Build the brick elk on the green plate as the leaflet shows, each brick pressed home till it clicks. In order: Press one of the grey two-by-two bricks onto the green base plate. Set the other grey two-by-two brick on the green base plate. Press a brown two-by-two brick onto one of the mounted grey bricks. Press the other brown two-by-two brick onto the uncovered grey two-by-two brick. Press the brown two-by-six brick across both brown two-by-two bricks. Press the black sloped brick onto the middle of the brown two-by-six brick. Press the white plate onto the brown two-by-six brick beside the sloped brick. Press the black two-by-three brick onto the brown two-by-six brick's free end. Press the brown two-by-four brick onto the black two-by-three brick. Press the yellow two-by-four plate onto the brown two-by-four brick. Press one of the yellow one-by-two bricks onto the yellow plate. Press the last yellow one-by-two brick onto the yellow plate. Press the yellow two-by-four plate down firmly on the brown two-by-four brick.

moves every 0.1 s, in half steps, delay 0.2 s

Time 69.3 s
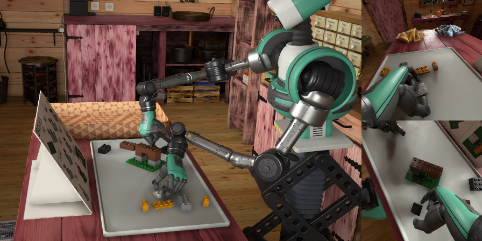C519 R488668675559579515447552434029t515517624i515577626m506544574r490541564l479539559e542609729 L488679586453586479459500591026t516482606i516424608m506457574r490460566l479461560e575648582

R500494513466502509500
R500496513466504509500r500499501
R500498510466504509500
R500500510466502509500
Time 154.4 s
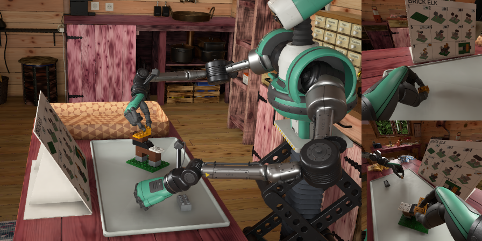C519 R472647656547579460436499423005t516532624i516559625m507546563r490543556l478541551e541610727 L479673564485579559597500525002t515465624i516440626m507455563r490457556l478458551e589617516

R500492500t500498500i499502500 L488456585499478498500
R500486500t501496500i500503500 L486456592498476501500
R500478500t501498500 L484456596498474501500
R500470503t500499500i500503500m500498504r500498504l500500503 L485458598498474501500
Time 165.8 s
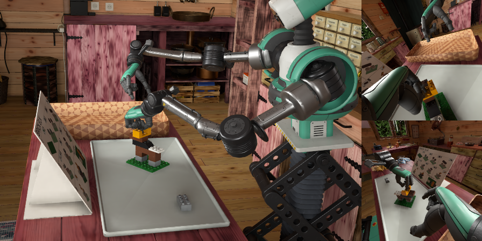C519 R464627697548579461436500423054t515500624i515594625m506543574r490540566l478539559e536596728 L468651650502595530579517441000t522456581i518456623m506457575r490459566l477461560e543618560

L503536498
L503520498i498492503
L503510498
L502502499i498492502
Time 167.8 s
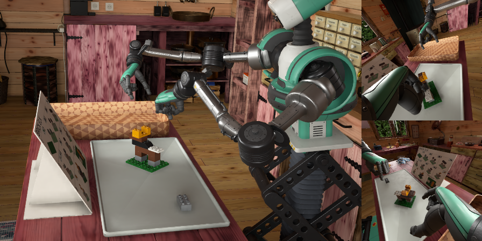C519 R463627697548578461436500423054t515500624i515594625m506543574r490540566l478539559e536596728 L497632635504596528579514441000t522456581i517452625m506457575r490459566l477461560e554615536

hold
hold
hold
Lt499500502i500497501
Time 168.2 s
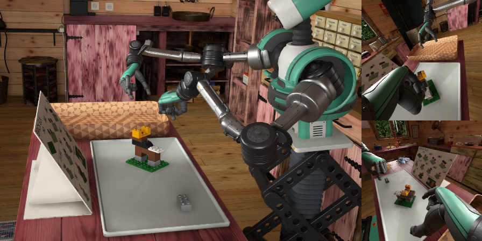C519 R463627697548578461436501423054t515500624i515594625m506543574r490540566l478539559e536596728 L498632634504596528580514441000t522456581i517452625m506457575r490459566l477461560e554615535

Lt499502517i499485503m500499511r500501505l500500501
Lt496519537i500465504m499487533r500500524l501503514
Lt495542540i501455501m498456547r498474550l499490538
Lt495552524i504458497m499443537r497446549l495457546
Lt498539506i503477497m499451516r497437527l494434526
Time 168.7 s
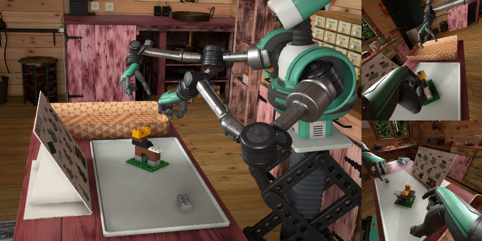C519 R463627697548578461436501423054t515500624i515594625m506544574r490540566l478539559e536596728 L498632634504596528580513441008t519464609i517431629m505451599r490462583l478464569e554615535

Lt499517498i503487496r500458505l496450505
Lt500506498m500491499r501483498l500477495
Lm500498499r501494499l500492496
Li500498500l500495497
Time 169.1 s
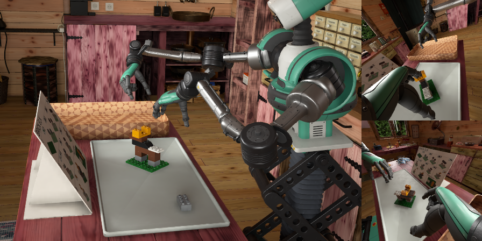C519 R463627697548578461436501423054t515500624i515594625m506543574r490540566l478539559e536596728 L498632634504596528580513441096t515510623i521396624m504394626r487396622l472401605e554615535

hold
hold
hold
hold
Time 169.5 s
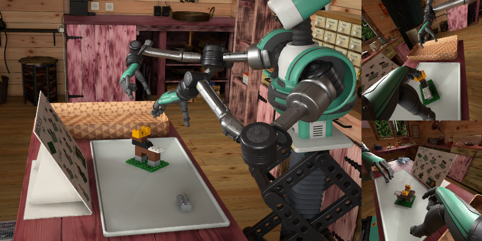C519 R463627697548578461436501423054t515500624i515594625m506543574r490540566l478539559e536596728 L498632634504596528580513441096t515512623i521394624m504394625r488393622l472396602e554615535

hold
hold
hold
hold
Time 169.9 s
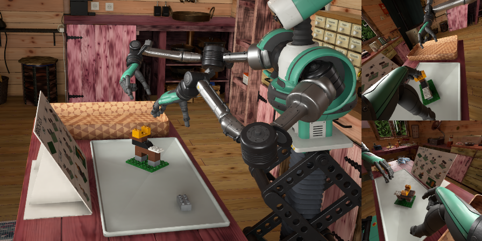C519 R463627697548578461436501423054t515500624i515594625m506543574r490540566l478539559e536596728 L498632634504596528580513441096t515512623i521394624m504394625r488393622l472396602e554615535

hold
hold
hold
hold
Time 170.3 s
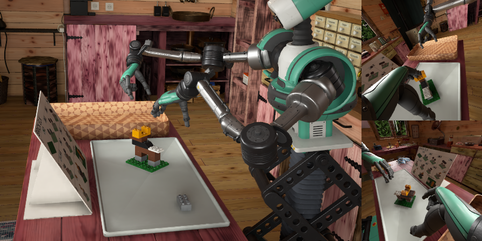C519 R463627697548578461436501423054t515500624i515594625m506544574r490540566l478539559e536596728 L498632634504596528580513441096t515512623i521394624m504394625r488393622l472396602e554615535

done
